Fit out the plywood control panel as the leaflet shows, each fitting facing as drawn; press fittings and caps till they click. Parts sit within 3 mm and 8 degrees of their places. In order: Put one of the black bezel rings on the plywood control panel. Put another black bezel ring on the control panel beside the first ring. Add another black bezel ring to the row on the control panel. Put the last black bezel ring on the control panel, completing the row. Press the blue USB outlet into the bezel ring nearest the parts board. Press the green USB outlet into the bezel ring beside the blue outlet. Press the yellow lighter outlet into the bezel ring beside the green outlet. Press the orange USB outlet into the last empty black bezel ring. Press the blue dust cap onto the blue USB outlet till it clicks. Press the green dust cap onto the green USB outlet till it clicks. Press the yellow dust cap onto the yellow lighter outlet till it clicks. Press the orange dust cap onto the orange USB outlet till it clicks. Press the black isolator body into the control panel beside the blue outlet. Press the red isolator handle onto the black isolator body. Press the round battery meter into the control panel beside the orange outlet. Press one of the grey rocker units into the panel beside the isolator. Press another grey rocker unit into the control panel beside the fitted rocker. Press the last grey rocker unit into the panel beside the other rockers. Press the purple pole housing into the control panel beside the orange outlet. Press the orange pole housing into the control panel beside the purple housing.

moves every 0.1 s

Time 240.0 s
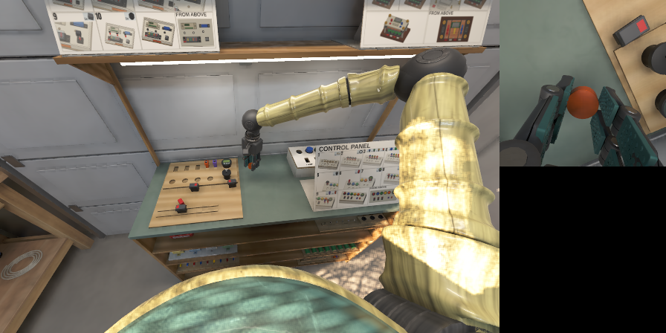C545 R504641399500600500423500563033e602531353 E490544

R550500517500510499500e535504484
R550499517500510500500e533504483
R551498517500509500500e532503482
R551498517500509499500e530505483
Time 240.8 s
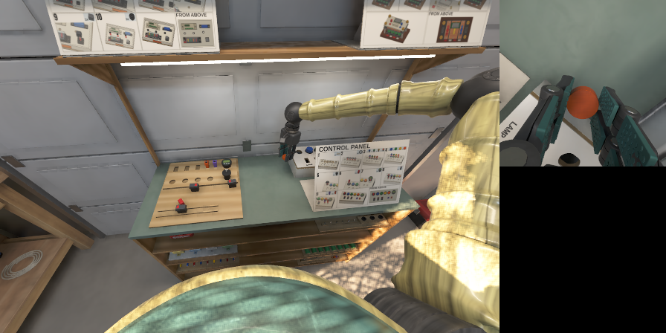C545 R549640414500600500444500583033e629537338 E490544

R551496517500510500500e522506483
R550495517500510500500e520507485
R551495518500510499500e518506486
R550495517501509499500e516506487
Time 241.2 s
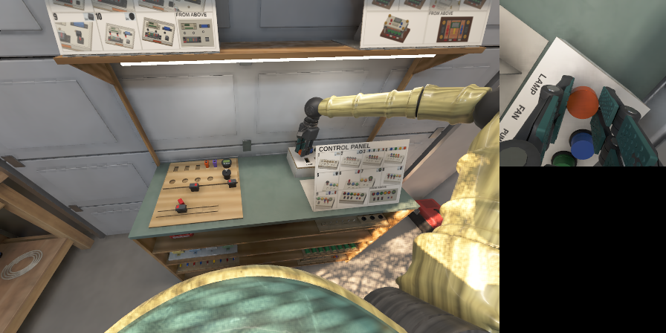C545 R568638420499600499455500589033e638540331 E490544

R550495517501509499500e514505488
R551495517500510499500e512505489
R550494517500510500500e510505491
R550495517500509500500e509507493
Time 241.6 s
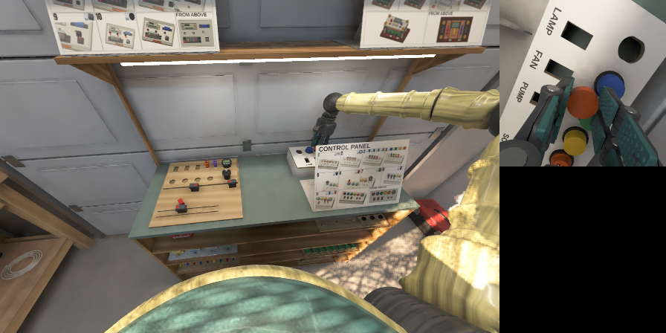C545 R594636429499600500470500596033e644542326 E490544

R550495518500509499500e507506494
R550497517500510499500e505507497
R547502516501509499500
R542506514501508499500
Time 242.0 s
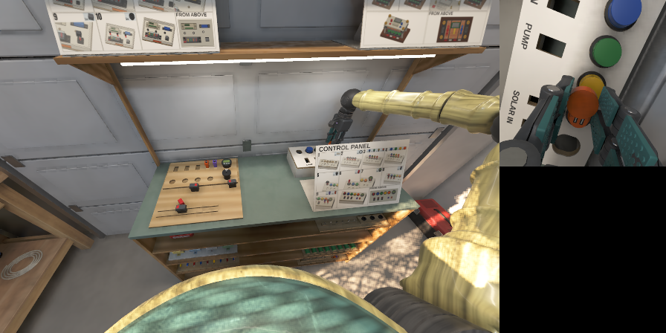C545 R615635436499600499484500599033e647545324 E490544

R528510510501506499500
R513513505500503499500
R504509502500501499500
hold
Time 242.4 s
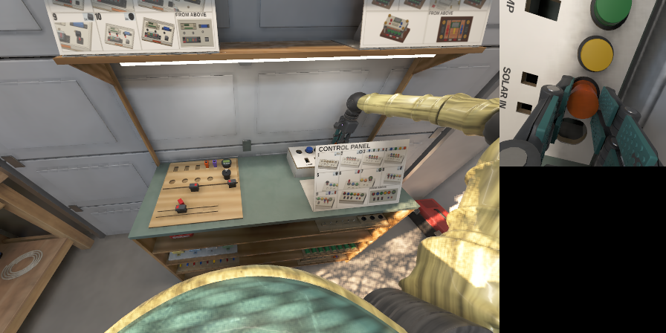C545 R624640438500600499490501599033e646547325 E490544

hold
hold
hold
R498502500
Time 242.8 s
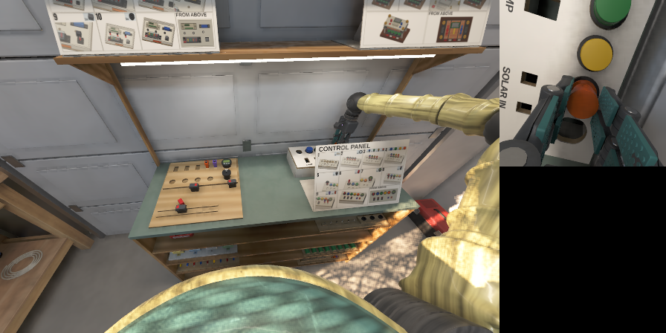C545 R624640439500600500490500599033e646547325 E490544

R498504499
R498504499
R499505499
R499505500
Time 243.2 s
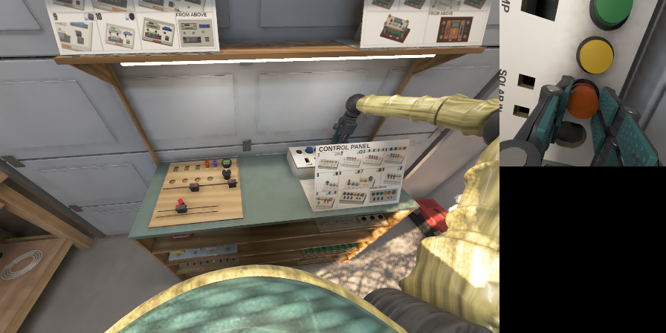C545 R624642438500600500490500599033e646548326 E490544

R499505500
R499505499
R499505499
R499505500
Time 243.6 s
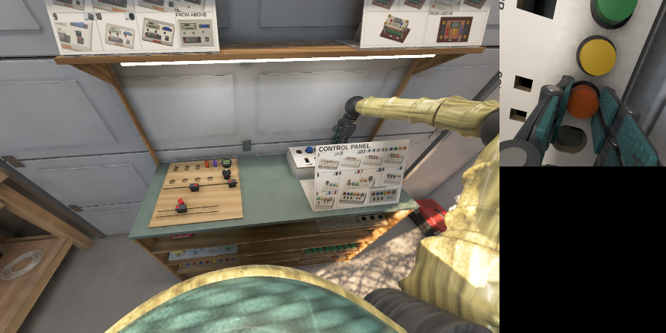C545 R624644438500600500490500599033e646549326 E490544

R499507500
R499509500
R500500501500500500500
R499500500
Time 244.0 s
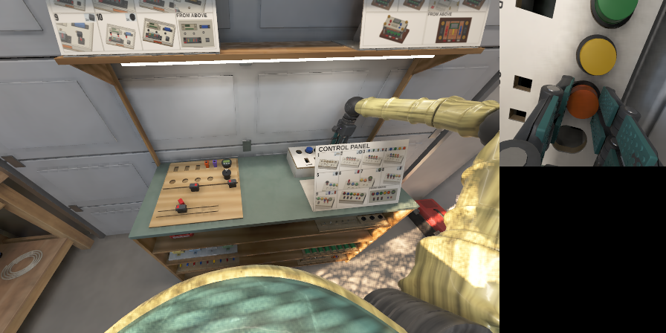C545 R624644439501600500490500599033e645549327 E490544

hold
hold
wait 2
R499499500
hold
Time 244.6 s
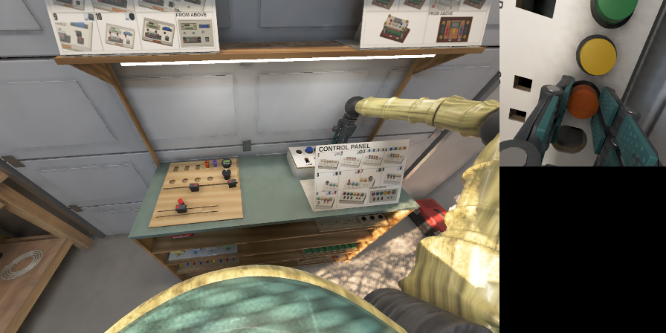C545 R624644438500600500490500599033e645548327 E490544

hold
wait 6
R499499500500500500514
hold
hold
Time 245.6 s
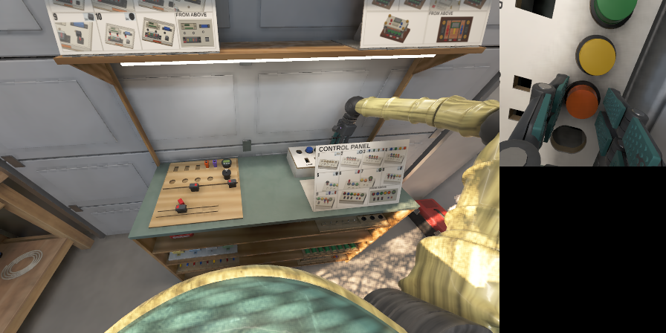C545 R624644439500600500490500599047e645548326 E490544

hold
R500497499
R499491499
R495486498
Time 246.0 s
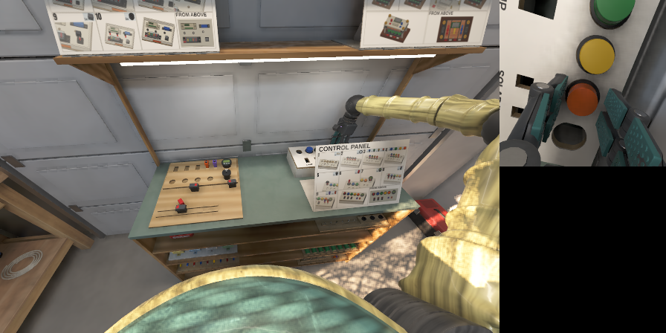C545 R624643438500600500490500599047e645548326 E490544

R485486496
R472488492
R459492489e497493501
R450495487
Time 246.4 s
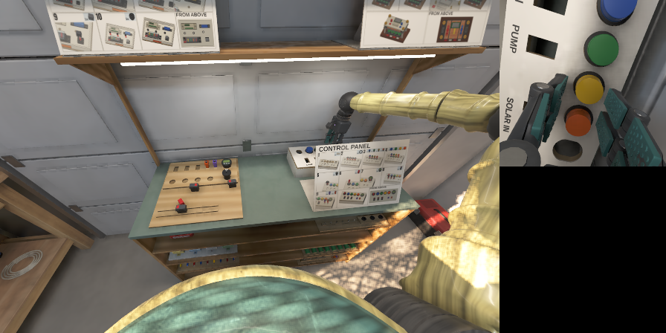C545 R613638436500600500490500599047e645544326 E490544

R447497486
R447497487500500501515
R447498486499500501500e488492509
R447499486e486493511
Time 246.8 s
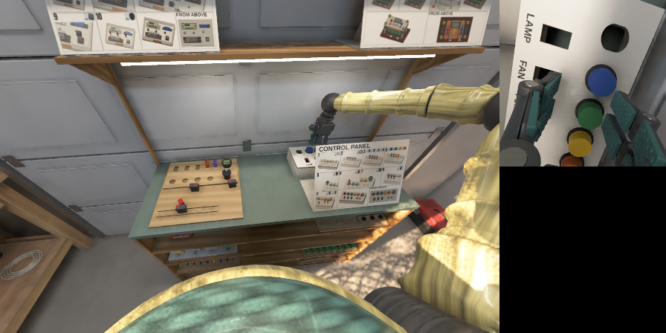C545 R587637430500600500490500599062e640539329 E490544

R447500486e484491512
R447500486e482490513
R447500486e481491514
R447501486500499500500e479492515
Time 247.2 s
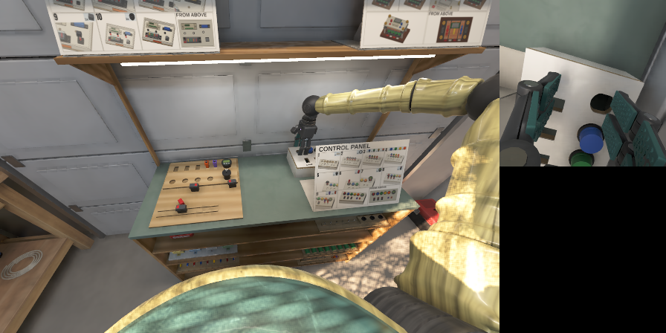C545 R565638424500600500490500599062e633535334 E490544

R447501486e477492515
R447502486e475492516
R447502487e474492516
R447502486e471492517
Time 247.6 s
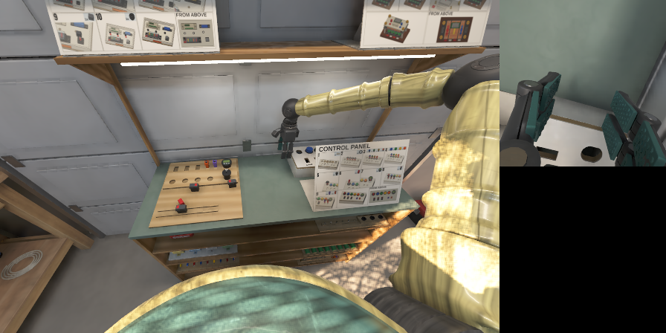C545 R542639419501600500489500599062e622531342 E490544

R447502486e470493516
R447502486e469494516
R448503487e468495516
R448503487e466495516
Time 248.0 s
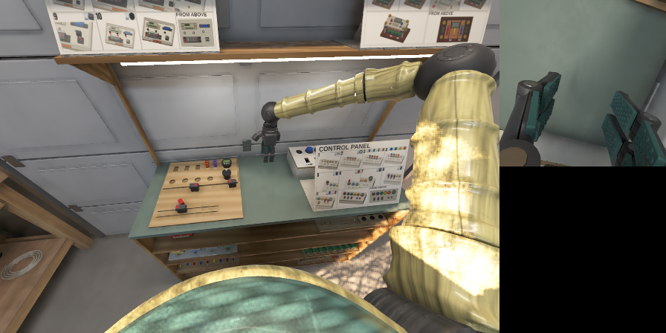C545 R519640413501600500489500599062e608528349 E490544

R448504486e464497516
R447504486e463497515
R447504486e461498514
R448505486e460499513
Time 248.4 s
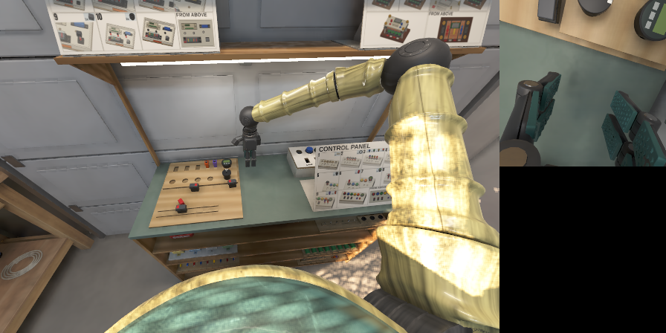C545 R496642408501600500489500599062e591527356 E490544

R448505486e459500512
R449506487e459501511
R451507488e461503510
R457508489
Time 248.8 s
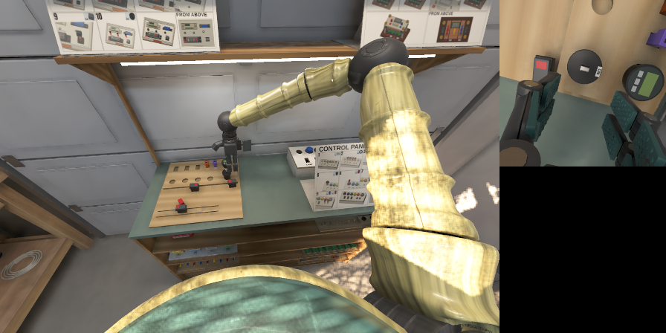C545 R475644402501600500489500599062e573528361 E490544

R470509492
R483508495
R493504498
hold
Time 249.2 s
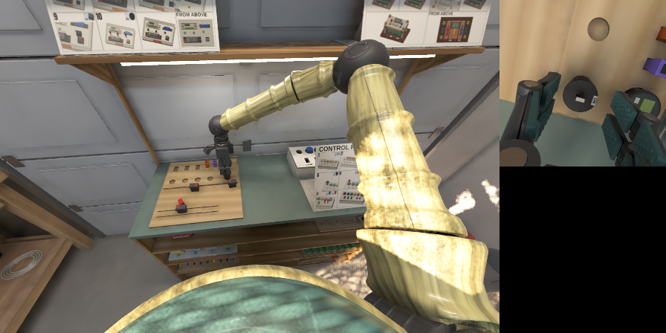C545 R468647401501600500489500599062e564529363 E490544

R500500499
R500500499
R500502499
R502510499
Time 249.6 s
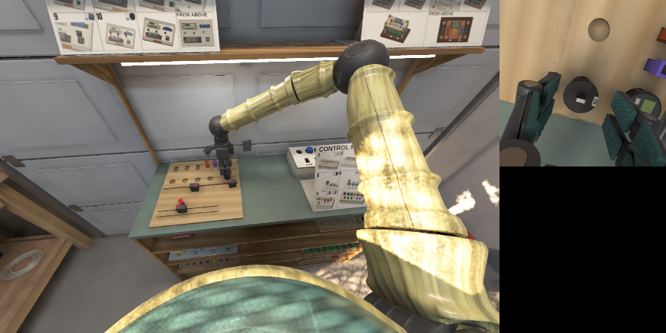C545 R468648400500600501489499599062e564529363 E490544

R503517498
R502516499e501511504
R500510500e503509503
R500505500e501505502
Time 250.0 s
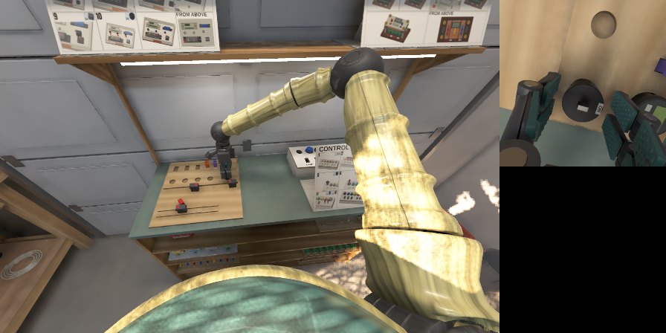C545 R469654400500600500489500599062e564532364 E490544

Re501500500
hold
hold
R499500500499500500472
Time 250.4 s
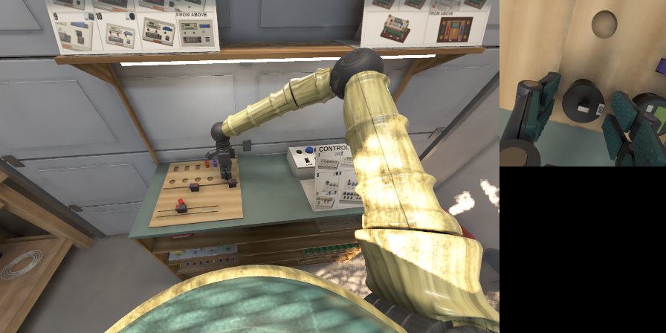C545 R469654400500600500489500599061e564533364 E490544

hold
hold
hold
R500499499
R500493499
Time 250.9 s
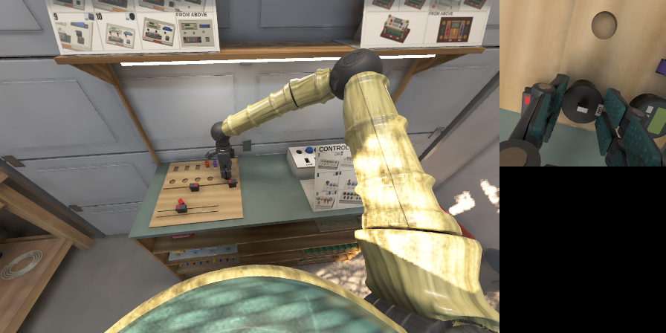C545 R469654400500600500489500599044e564533364 E490544

R501485500
R509480503
R521480507
R535482512e533493492
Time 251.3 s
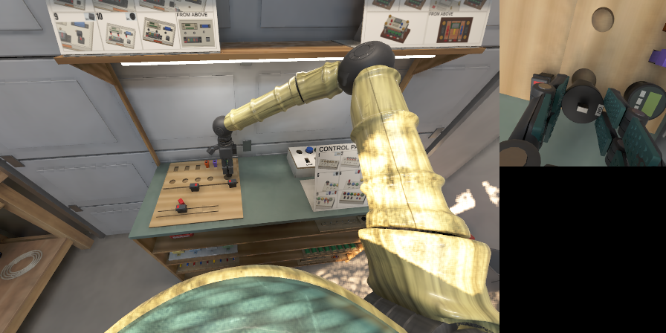C545 R473647401500600500489500599044e569529362 E490544

R546485515e542496490
R551486517500500500500e544496488
R552487518e542497487
R551488518e541499487
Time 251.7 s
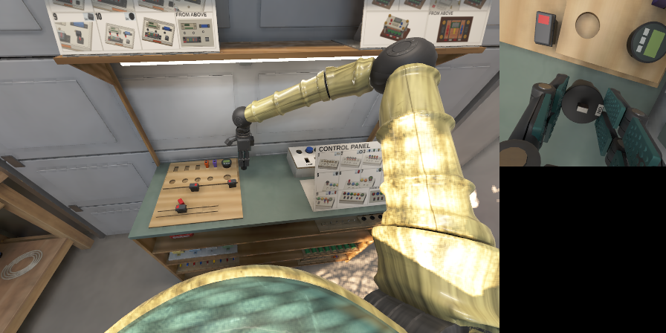C545 R494641408499600500489500599044e587527357 E490544

R552489518e540500486
R553490518e538501485
R553491517e537503484
R553492517e535504484
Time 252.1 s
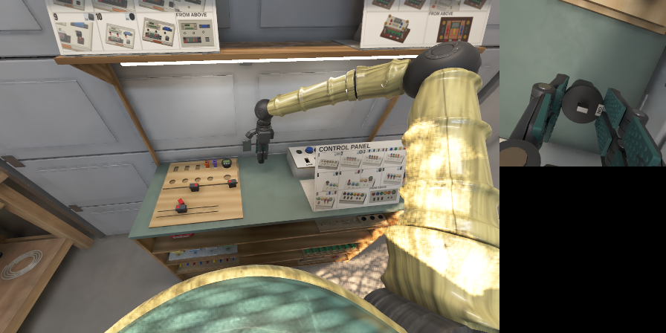C545 R514637415499600500489500599044e604528350 E490544

R552492518e533504484
R552492518e530505485
R553493518e528505485
R553495518e527506485
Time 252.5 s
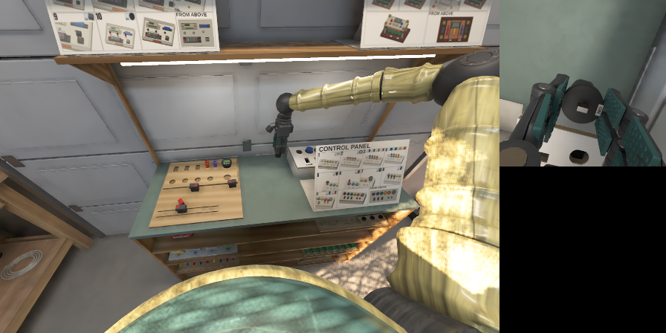C545 R540634423499600499489501599044e618531344 E490544

R553495518501501500500e525508486
R551496517e522508487
R548498516e519510490
R538502513500500499500
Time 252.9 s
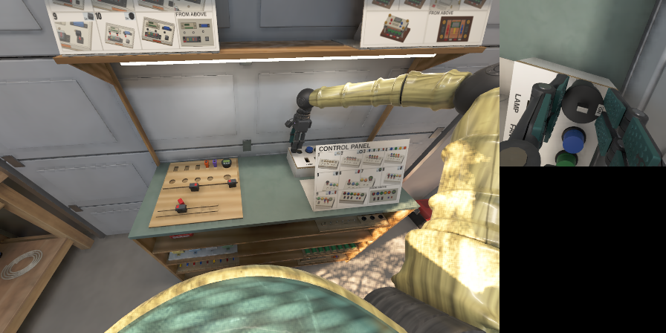C545 R563632430499600500490500599044e628534338 E490544

R525506509
R511505504
R503501501
hold
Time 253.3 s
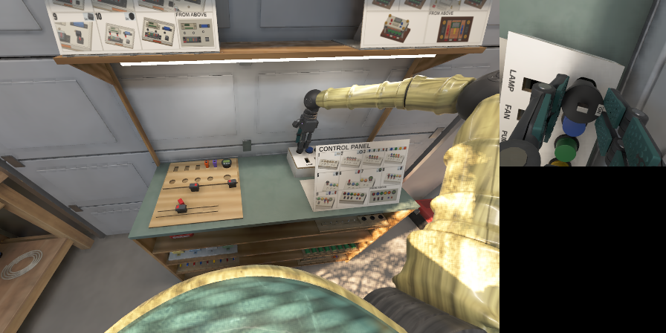C545 R570634433500600500490500599044e630536337 E490544

hold
hold
R499501501
R498503502
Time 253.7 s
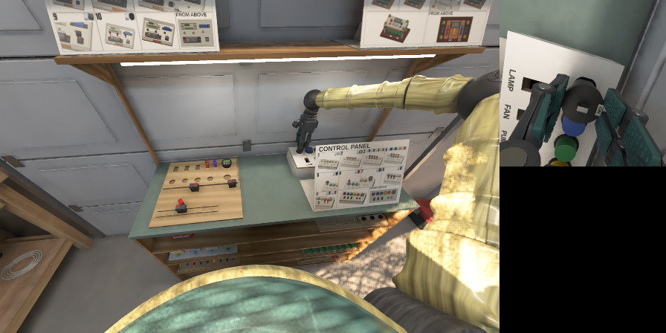C545 R570635433500600500490500599044e630536337 E490544

R498504502
R499505501
R499505499
R499505499
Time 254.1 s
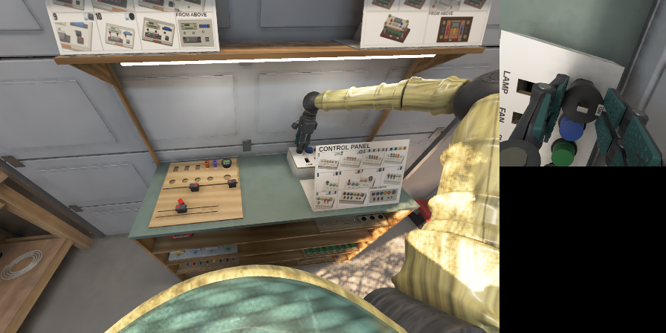C545 R570637434500600500490500599044e629537338 E490544

R499505499
R500505500
R500504500
R499504500
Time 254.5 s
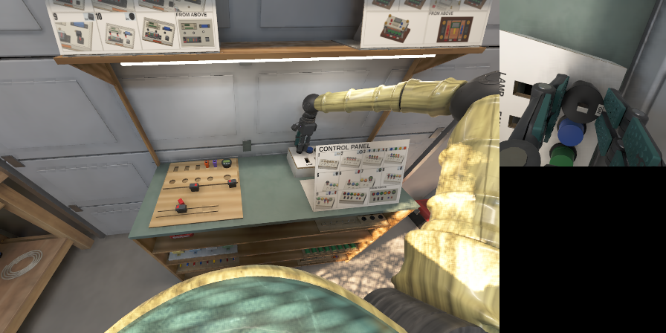C545 R570639434499600500490500599044e629538338 E490544

R499505499
R499505499
R499505500
R500505500
